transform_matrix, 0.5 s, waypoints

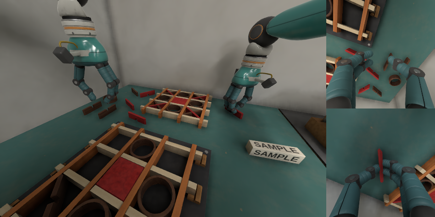R 610 -184 846, -2 4 -100, -43 90 5, 1, tips 0 -9 144, 12 10 147, -12 10 147. L 471 248 922, 1 1 -100, -6 100 1, 33, tips 0 25 145, 12 -25 147, -12 -25 147. Base. Head 10 30. Camera 197 15 1059, 85 15 -50, 17 -99 0
right matrix: -0.904 -0.428 -0.019 0.610 -0.428 0.903 0.042 -0.184 -0.001 0.046 -0.999 0.846; gripper: 0.001; thumb: 0.000 -0.009 0.144; index: 0.012 0.010 0.147; middle: -0.012 0.010 0.147
left matrix: -0.998 -0.059 0.008 0.471 -0.059 0.998 0.008 0.248 -0.008 0.007 -1.000 0.922; gripper: 0.033; thumb: 0.000 0.025 0.145; index: 0.012 -0.025 0.147; middle: -0.012 -0.025 0.147
base: 0.000 0.000 0.000
head: 0.170 0.525

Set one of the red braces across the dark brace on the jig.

right matrix: -0.928 -0.372 -0.017 0.597 -0.373 0.927 0.043 -0.170 0.000 0.046 -0.999 0.879; gripper: 0.000; thumb: 0.000 0.022 0.124; index: 0.012 -0.016 0.132; middle: -0.012 -0.016 0.132
left thumb: 0.000 0.026 0.145; middle: -0.012 -0.025 0.146
